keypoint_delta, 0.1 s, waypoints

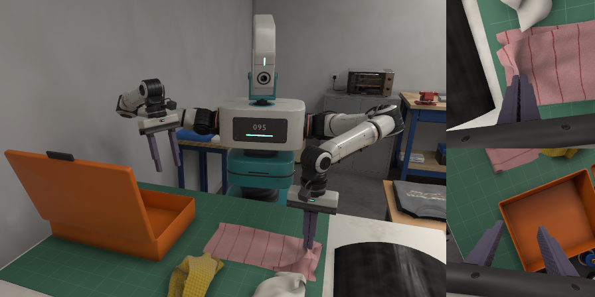R -190 425 1003, 17 97 -19, -76 1 -65, 60. L 235 574 774, 0 100 0, -93 0 37, 2. Base. Camera 629, 0 34 94, 100 1 0

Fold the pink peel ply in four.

R501500499496500498503500503 L496515500503500501495500505 B500500500
